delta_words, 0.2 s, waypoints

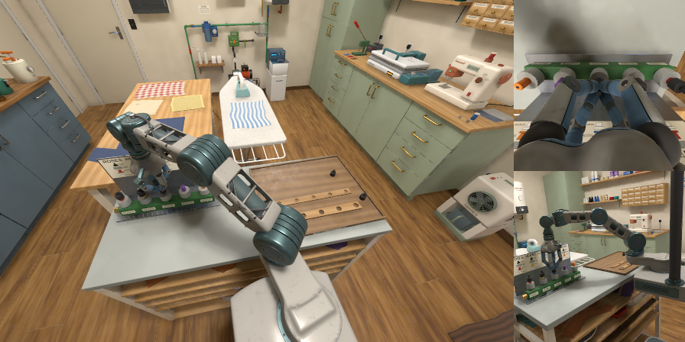R -374 562 467, -1 100 0, -83 -1 55, 6, tips 0 -12 157, 12 0 157, 0 13 157, -13 0 157. Base. Head -13 46. Camera 704, 0 72 70, 100 0 0

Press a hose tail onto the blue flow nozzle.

R up 1 tipaway 0 close 6t500510495i484500491m500484491r514500492 B500500500
